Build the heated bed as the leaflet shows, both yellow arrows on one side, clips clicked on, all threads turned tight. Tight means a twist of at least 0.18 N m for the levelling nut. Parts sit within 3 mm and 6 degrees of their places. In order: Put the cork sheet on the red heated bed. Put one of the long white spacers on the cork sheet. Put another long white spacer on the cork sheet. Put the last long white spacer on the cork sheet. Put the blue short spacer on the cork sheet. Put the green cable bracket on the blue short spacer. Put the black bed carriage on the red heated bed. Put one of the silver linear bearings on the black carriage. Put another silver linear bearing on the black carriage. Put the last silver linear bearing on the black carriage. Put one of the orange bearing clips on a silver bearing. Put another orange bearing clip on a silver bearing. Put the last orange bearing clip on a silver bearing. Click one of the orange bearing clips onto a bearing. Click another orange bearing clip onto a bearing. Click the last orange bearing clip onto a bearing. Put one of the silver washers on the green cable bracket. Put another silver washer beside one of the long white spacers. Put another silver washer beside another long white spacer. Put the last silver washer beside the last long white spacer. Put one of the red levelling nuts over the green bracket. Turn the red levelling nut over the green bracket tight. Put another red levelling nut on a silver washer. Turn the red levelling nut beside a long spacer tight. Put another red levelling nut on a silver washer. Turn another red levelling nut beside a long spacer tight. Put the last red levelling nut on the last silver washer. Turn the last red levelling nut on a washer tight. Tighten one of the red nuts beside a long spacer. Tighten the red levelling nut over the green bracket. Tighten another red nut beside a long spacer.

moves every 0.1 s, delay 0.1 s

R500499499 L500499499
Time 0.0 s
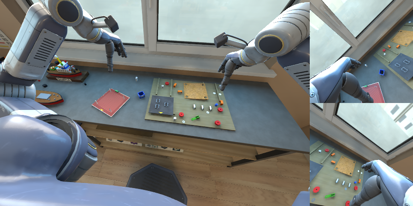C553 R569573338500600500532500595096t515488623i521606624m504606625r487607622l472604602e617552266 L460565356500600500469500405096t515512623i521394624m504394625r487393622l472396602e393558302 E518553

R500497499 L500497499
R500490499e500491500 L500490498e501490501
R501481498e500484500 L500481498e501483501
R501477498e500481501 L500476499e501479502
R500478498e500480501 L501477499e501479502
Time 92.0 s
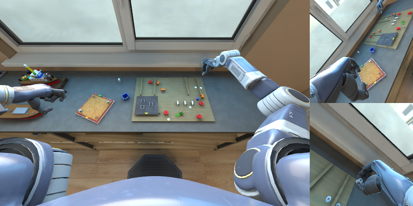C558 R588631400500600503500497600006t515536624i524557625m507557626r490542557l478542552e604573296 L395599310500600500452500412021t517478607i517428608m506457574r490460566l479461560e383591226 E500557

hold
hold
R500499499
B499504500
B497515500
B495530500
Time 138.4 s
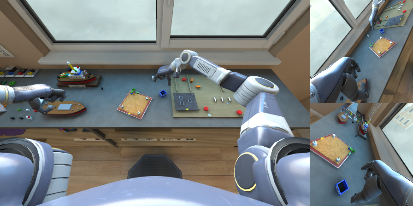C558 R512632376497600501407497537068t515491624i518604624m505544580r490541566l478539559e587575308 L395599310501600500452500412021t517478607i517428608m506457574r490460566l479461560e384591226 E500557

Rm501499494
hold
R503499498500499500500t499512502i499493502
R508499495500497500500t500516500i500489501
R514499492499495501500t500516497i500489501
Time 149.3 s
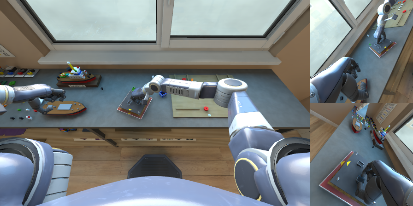C558 R473649346497600498406498535008t518531607i518563609m506545563r490542556l478542551e571581313 L395599310501600500452500412021t517478607i517428608m506457574r490460566l479461560e384591226 E500557

R501500499t500496500i500505500
Rt499494500i499506500m500499504r500500503l500499503
Ri499504500m500499507r500499503
Rt499497499i499502499m500498507r500499507l501498506
Ri500500499m500500506l501499504
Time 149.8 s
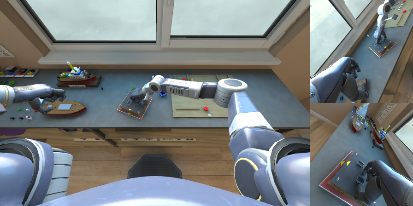C558 R473649346497600498406498535017t517524607i517571608m506543569r490541560l478540554e571581313 L395599310501600500452500412021t517478607i517428608m506457574r490460566l479461560e384591226 E500557

Rm500500504l500500503
Rm500501503r500500502l500500502
Rr500500502
Rm500500501r500500502
Rl501500501
Rr500500501
R501492499
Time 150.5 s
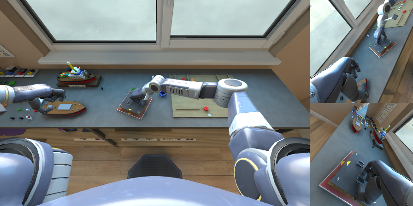C558 R473649346497600498406498535018t517524606i517570608m506543574r490540565l479540559e571581313 L395599310501600500452500412021t517478607i517428608m506457574r490460566l479461560e384591226 E500557

R501483499l500499501
R501474499
R501468499e502482505
R501469499e503482504
R501473499e502486503
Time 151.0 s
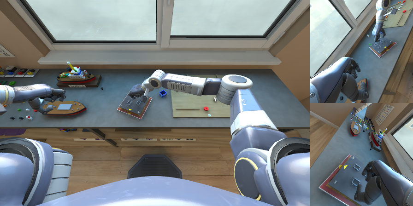C558 R473638346497600498406498535018t517524606i517570608m506543574r490540566l479539560e573574315 L395599310501600500452500412021t517478607i517428608m506457574r490460566l479461560e384591226 E500557

R501483499499500500500e500492502
hold
hold
hold
hold
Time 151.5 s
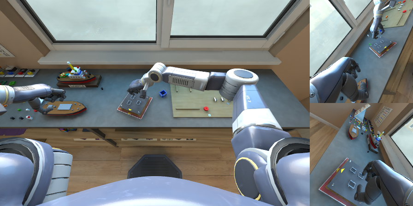C558 R473632346497600497406498535018t517524606i517570608m506543574r490540566l479539560e573572315 L395599310501600500452500412021t517478607i517428608m506457574r490460566l479461560e384591226 E500557

Rt500498503i499502504
Rt501491511i498511513
Rt502478517i498525517
Rt498469514i499527512
Rt500474506i501521503
Rt497486500i501510499
Rt498494499i500504499
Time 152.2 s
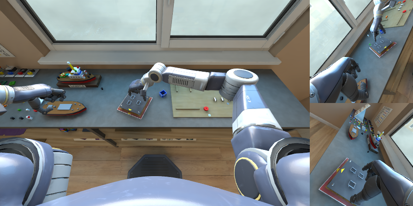C558 R473632346497600497406498535067t517491624i515603625m506543574r490540566l479539560e573572315 L395599310501600500452500412021t517478607i517428608m506457574r490460566l479461560e384591226 E500557

Ri500502499
Rt500503501i500498501
R511499499500504500500t500513501i500489501
R523499500501509500500t500512501i500483501
R538499502501512500500t500512500e532495489
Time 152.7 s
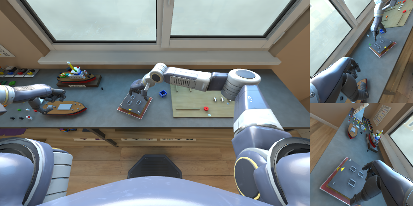C558 R478632346497600498409498541054t515499625i515593625m506543574r490540566l479539560e578571314 L395599310501600500452500412021t517478607i517428608m506457574r490460566l479461560e384591226 E500557

R548499502500513500500t500510500i500488500e539494484
R553499503500513500500t500512500i500487500e542496479
R554500503500513500500t500513500i500487500e540497476
R554500502500513500500t500511500i500489500e538498473
R554500502500513499500t500509500i500495500e534498472
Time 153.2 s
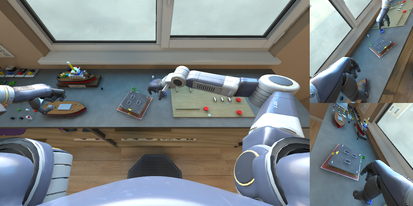C558 R506632348496600499422497562028t515516625i515574625m506543574r490540566l479539560e599569302 L395599310501600500452500412021t517478607i517428608m506457574r490460566l479461560e384592226 E500557

R554500503500512499500t500501500e532498470
R554500503500512499500t501518496i502480495m500500499r500500498l500501498e529498469
R554500503500513499500t500504500i500498500m500500501r499500500l500501500e527496468
R554500503500513500500t501518496i502484496m500500499r500500499l500500499e524495468
R553499503500512500500t499495501i498509502m500500501r500500501l500500501e521495468
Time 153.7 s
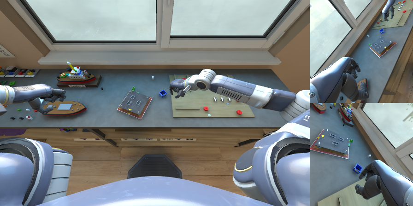C558 R535632350497600500439498579010t516528623i516563624m506543574r490540565l478539559e615568284 L395599310501600500452500412021t517478607i517428608m506457574r490460566l479461560e383591226 E500557

R553499503500512499500i499507501e518495469
R554500503500513499500e515496470
R554500503500513499500e513496471
R553500503501513499500e510498473
R553500503501513500500e508498475
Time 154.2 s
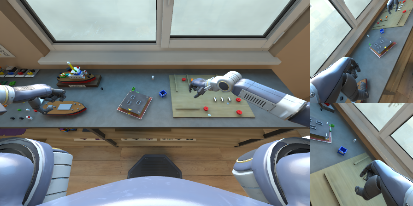C558 R561632352498600501457498590018t515524624i515570625m506543574r490540566l478539559e622566270 L395599310501600500452500412021t517478607i517428608m506457574r490460566l479461560e383592226 E500557

R554500503500513500500e507496477
R554499503500512499500
R553500503500512499500
R552501503500513499500e502502487
R545509502500513499500e501502492
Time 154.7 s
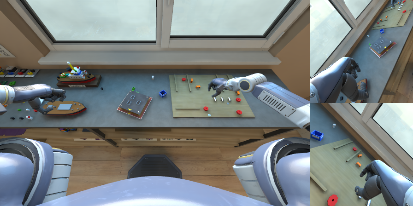C558 R593633355499600502483498598018t514523624i515570625m506543574r490540566l478539560e626566256 L395599310500600500452500412021t517478607i517428608m506457574r490460566l479461560e383591226 E500557

R535518501500513500500e500506495
R520521501500509500500
R508519500500504499500
R501512499
hold
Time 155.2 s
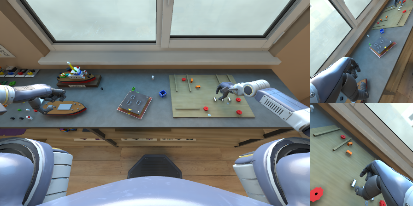C558 R604642355500600501496499600018t514523624i515570625m506543574r490540566l478539560e625569256 L395599310500600500452500412021t517478607i517428608m506457574r490460566l479461560e383591226 E500557

hold
hold
hold
R500509500501502500500
R500519500501504500500
R500520499
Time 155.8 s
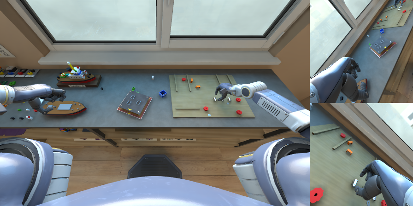C558 R604645356500600502498498600018t514523624i515570625m506543574r490540566l478539560e625571256 L395599310500600500452500412021t517478607i517428608m506457574r490460566l479461560e383591226 E500557

R500515499500501500500
R500508499
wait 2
Rt501504500i500498500
Ri500497500
Rt500504500
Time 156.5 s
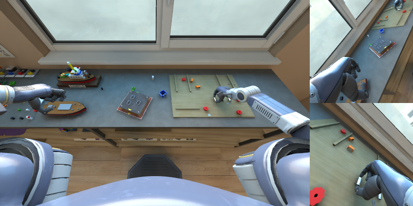C558 R604650356500600502500498600016t515525624i515570625m506543574r490540566l478539560e624576256 L395599310500600500452500412021t517478607i517428608m506457574r490460566l479461560e383591226 E500557

Rt500503500i500497500
Rt500503500i500497500
Rt500503500i500497500
Rt500503500i500496500
Rt500501500i500499500
R500500499t500504499i500495499m500500499r500500499l501500499
Rt501509497i501491497m500500497r500500497l501500497
Rt501510497i501490497
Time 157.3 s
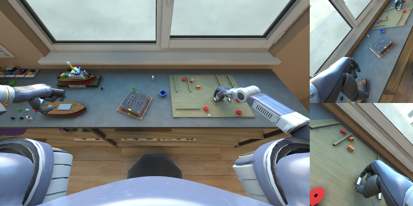C558 R604650356500600502500498600010t515530624i515565625m506543574r490540565l479539559e624576256 L395599310500600500452500412021t517478607i517428608m506457574r490460566l479461560e383591226 E500557

Rt501511497i502489497m500500497r500500497
Rm500500497r500500497l501500498
Rm500500497l501501498
Rm500500497r500500497l500501498
R500498499i501490497m500500497r500500497l500500498
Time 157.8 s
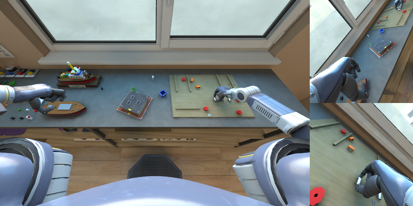C558 R604651355500600502500498600008t515530624i516564625m506543569r490540561l479540555e624576256 L395599310500600500452500412021t517478607i517428608m506457574r490460566l479461560e383591226 E500557

R500490499e502491501
R500480499m500500497r500501497l500501498
R500470499
R500464499
R500466499m500501498r499501499l500501499e504479497
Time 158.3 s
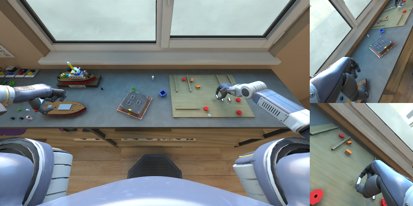C558 R604641355500600502500498600009t515530624i516564625m506543565r490541557l479541552e625571255 L395599310500600500452500412021t517478607i517428608m506457574r490460566l479461560e383592226 E500557

R500473499
R500484499
Rm500501499r500502499l500500499
hold
hold
hold
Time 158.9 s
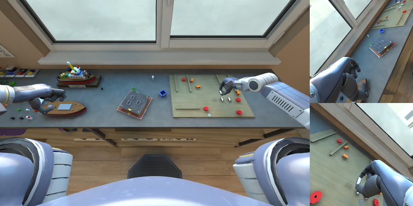C558 R604631355500600502500498600009t515530624i516564625m506545563r490543556l478542551e626564254 L395599310500600500452500412021t517478607i517428608m506457574r490460566l479461560e383591226 E500557

hold
B500506500
B500517500
B500529500
B500539500
B500548500
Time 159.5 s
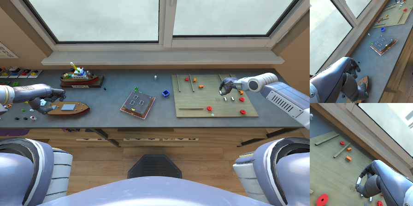C558 R603632355500600502500498600009t515530624i516564625m506545563r490543556l478542551e625564255 L394599310500600500452500412021t517478607i517428608m506457574r490460566l479461560e382592226 E500557

B501556500
B501561500
B500564500
B500564501
B500563501
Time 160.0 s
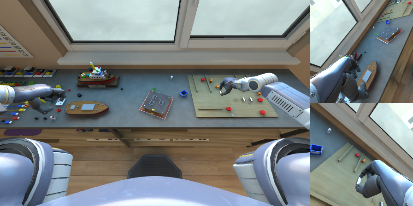C558 R604631355500600502500498600009t515530624i516564625m506545563r490543556l478542551e626564254 L395599310500600500452500412021t517478607i517428608m506457574r490460566l479461560e383591226 E500557

B500559500
B500553500
B501546500
B500537500
B500526500
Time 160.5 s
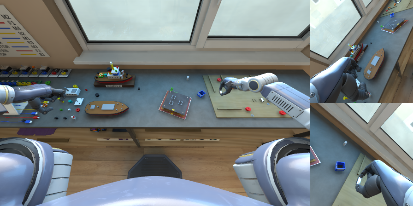C558 R604631355500600502500498600009t515530624i516564625m506545563r490543556l478542551e629564255 L395599310501600500452500412021t517478607i517428608m506457574r490460566l479461560e386591226 E500557

B500514500
hold
R503501500
hold
hold
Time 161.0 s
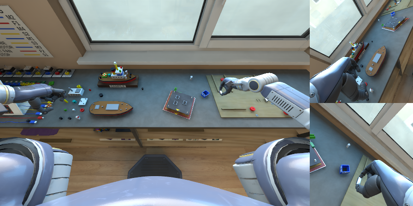C558 R604632355500600502500498600009t515530624i516564625m506545563r490543556l478542551e626564255 L395599310500600500452500412021t517478607i517428608m506457574r490460566l479461560e383591226 E500557

hold
hold
hold
hold
hold
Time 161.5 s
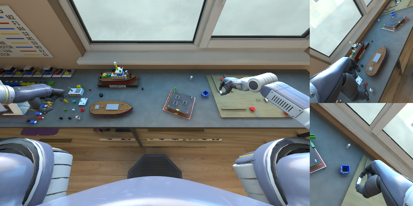C558 R604631355500600502500498600009t515530624i516564625m506545563r490543556l478542551e626564255 L395599310500600500452500412021t517478607i517428608m506457574r490460566l479461560e383591226 E500557

R489500499501503500500
R476499499502506500500
R462499499503507500500
R454499499503508500500
R450499499502508500500e493517522
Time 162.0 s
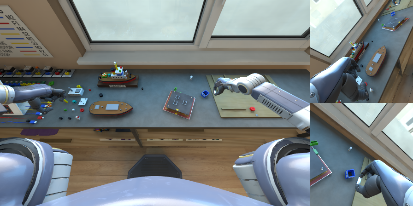C558 R591631356500600505508495600009t515530624i516564625m506545563r490543556l478542551e626566257 L395599310500600500452500412021t517478607i517428608m506457574r490460566l479461560e383591226 E500557

R450499500502507499500e490516529
R450500500503507499500e487517532
R449500499503508500500e482519536
R449499499502508500500e478518539
R450499499502507499500e473516542
